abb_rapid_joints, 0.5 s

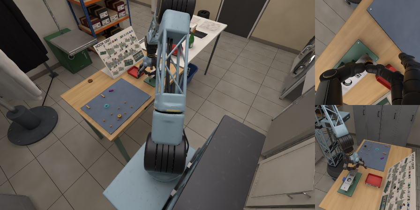R joints 59 47 17 93 -11 41 -79, 564 -522 87, 7 4 -100, 77 64 8, 0, tips 0 -17 158, 30 95 176, 0 5 156, -30 94 176. Torso joints 579. Base. Camera -16 144 863, 36 -47 -81, -80 -60 0
MoveAbsJ [59.3,46.5,16.6,93.5,-11.3,41.0,-79.0], vmax, fine, tool0;
g_MoveTo 0.0;
Set_thumb [0.0,-17.5,157.8];
Set_index [30.3,94.7,176.1];
Set_middle [0.0,4.6,156.3];
Set_ring [-30.3,94.4,176.3];
Set_torso [578.7];
Set_base [0.0,0.0,0.0];

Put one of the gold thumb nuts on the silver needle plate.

MoveAbsJ [46.8,43.9,0.5,96.5,2.4,35.6,-32.8], vmax, fine, tool0;
Set_thumb [0.0,-10.5,154.9];
Set_index [30.3,95.3,176.2];
Set_middle [0.0,2.6,156.3];
Set_ring [-30.3,94.8,176.3];
